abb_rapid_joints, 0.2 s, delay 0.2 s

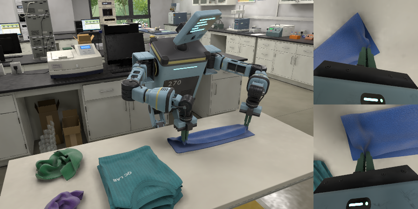R joints 110 36 -92 86 91 -87 46, 542 -201 861, -11 2 -99, -7 100 3, 4. L joints 106 38 -87 87 89 -89 3, 535 209 859, -12 -5 -99, 72 69 -13, 3. Torso joints 408. Base. Camera 1553 -741 1516, -87 33 -37, 37 93 -3
T_ROB_R: MoveAbsJ [109.9,35.7,-92.1,85.9,90.5,-86.8,46.1], vmax, fine, tool0;
T_ROB_R: g_MoveTo 4.2;
T_ROB_L: MoveAbsJ [105.9,37.9,-86.8,87.3,89.2,-88.6,2.6], vmax, fine, tool0;
T_ROB_L: g_MoveTo 3.0;
Set_torso [407.7];
Set_base [0.0,0.0,0.0];

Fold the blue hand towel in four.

T_ROB_R: MoveAbsJ [107.4,34.4,-93.0,83.7,85.2,-81.9,49.0], vmax, fine, tool0;
T_ROB_R: g_MoveTo 2.2;
T_ROB_L: MoveAbsJ [104.0,36.2,-88.2,85.2,83.1,-84.6,3.9], vmax, fine, tool0;
T_ROB_L: g_MoveTo 1.9;
Set_base [0.1,0.2,0.0];
